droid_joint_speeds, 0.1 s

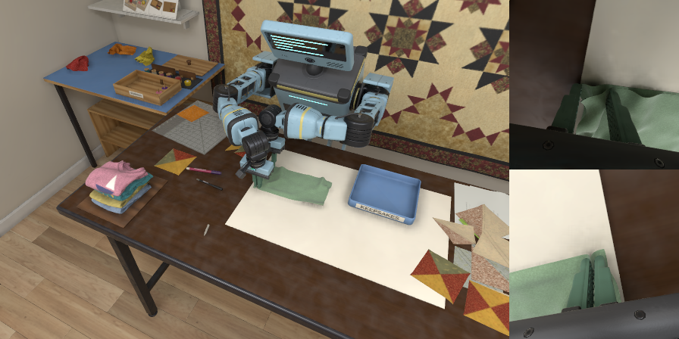R joints 129 7 -96 63 -76 93 55, 582 -28 17, -10 -1 -99, 2 -100 0, 4. L joints 132 6 -94 96 -89 89 -88, 467 -41 18, 17 6 -98, -2 100 5, 31. Torso joints 347. Base. Camera 1364 378 900, -65 -35 -68, -46 89 -1

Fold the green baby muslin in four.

[0.00, 0.00, 0.00, 0.00, 0.00, 0.00, 0.00, 0.95, -0.01, 0.00, 0.00, -0.03, 0.03, 0.01, -0.03, 0.75, 0.000, 0.000, 0.000, 0.00]
